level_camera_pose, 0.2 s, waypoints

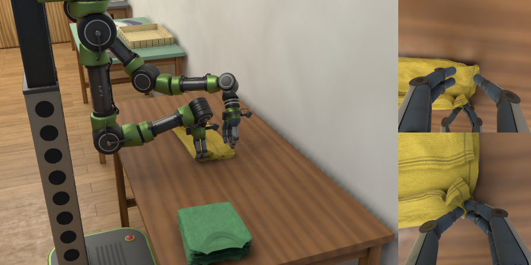R -20 857 1583, 5 100 2, 28 0 -96, 0, tips 0 -9 145, 12 8 146, -12 7 147. L 105 824 1628, -7 100 -2, 30 0 -96, 32, tips 0 25 146, 12 -24 147, -12 -24 147. Base. Camera 876, -1 43 90, 100 3 0
R495714646505600502528500404000t500500500i500500500m500500500 L526706657493600498530500404032t500500500i500500500m500500500 B500500500

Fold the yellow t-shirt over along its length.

Rt500515493i500490496m500485494 L526709656494600498531500405032m500500499
